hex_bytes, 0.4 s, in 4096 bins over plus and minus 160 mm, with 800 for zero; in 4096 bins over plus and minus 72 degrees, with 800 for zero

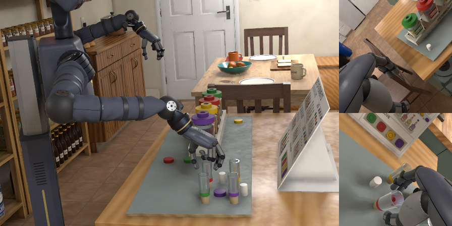R 70 579 1395, 0 100 1, 99 0 -15, 43, tips 15 17 124, 24 75 126, 6 75 125, -10 41 66, -22 39 60. L -114 383 2345, 1 100 0, -89 1 45, 56, tips 16 -11 124, 23 -82 126, 6 -82 125, -10 -40 66, -21 -39 59. Base. Camera 669, -2 28 96, 100 8 0

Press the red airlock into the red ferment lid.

7FE807821800800800AFE80282E80080079F8007FF7B18008008008008008008008008008008008008006BA800800800800800800800800800800800800800800800800800800
